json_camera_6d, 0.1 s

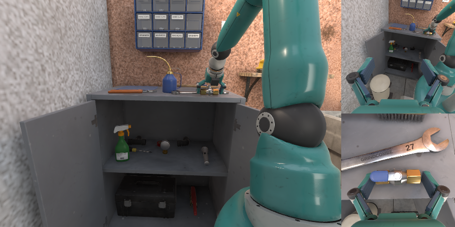R 189 -104 803, 1 57 82, 100 3 -3, 96. L -63 -47 30, -16 -14 98, 99 -8 15, 96. Camera 1018, 2 -97 -26
{"right": {"position": [0.189, -0.104, 0.803], "rotation": [0.037, -0.820, 0.571, 0.999, 0.027, -0.026], "gripper": 0.096}, "left": {"position": [-0.063, -0.047, 0.030], "rotation": [-0.058, -0.986, -0.156, 0.986, -0.081, 0.147], "gripper": 0.096}}

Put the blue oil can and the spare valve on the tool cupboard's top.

{"right": {"position": [0.188, -0.116, 0.786], "rotation": [0.035, -0.819, 0.572, 0.999, 0.025, -0.026], "gripper": 0.096}, "left": {"position": [-0.063, -0.047, 0.030], "rotation": [-0.057, -0.986, -0.156, 0.986, -0.081, 0.147], "gripper": 0.096}}
